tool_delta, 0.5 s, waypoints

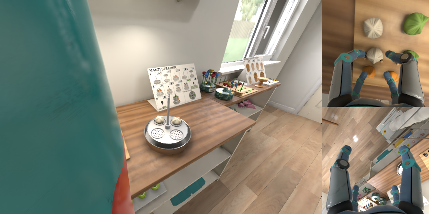R 328 -77 15, 0 100 0, -50 0 87, 126, tips 0 -73 123, 72 0 123, 0 72 123, -72 0 123. L -597 355 193, 0 100 0, 9 0 100, 63, tips 0 38 123, 38 0 123, 0 -38 123, -38 0 123. Base. Head 60 32. Camera 428, 0 53 85, 100 0 0

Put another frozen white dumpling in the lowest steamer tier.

R500500500500500500500 L500501502500500449501t500499500i500500500m500500500r500500500 E499500
